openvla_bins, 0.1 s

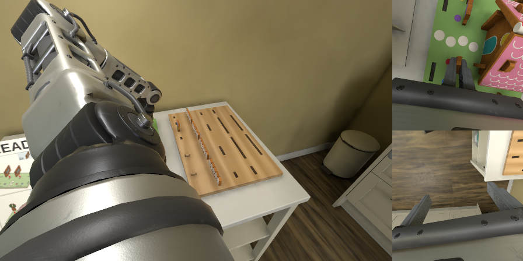R 305 62 196, 0 78 63, -44 -57 70, 110. L -247 37 673, -45 77 45, -28 -60 75, 7. Base. Head 64 39. Camera 519, 0 -78 -63

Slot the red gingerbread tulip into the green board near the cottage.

128 128 128 128 128 128 255 129 129 129 128 128 128 1 128 128 128 128 128
